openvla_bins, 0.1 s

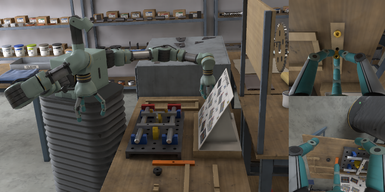R -240 75 1533, 7 93 35, 51 -34 79, 103, tips 0 -60 147, 52 30 146, -51 29 147. L 394 9 2213, 6 93 35, 92 -19 33, 12, tips 0 14 146, 13 -8 146, -12 -7 146. Base. Camera 867, -7 -93 -35

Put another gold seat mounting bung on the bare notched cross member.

128 128 128 128 128 128 186 128 128 128 128 128 128 128 128 128 117 127 114 128 128 128 0 128 128 128 128 128 128 128 128 128 128 128 128
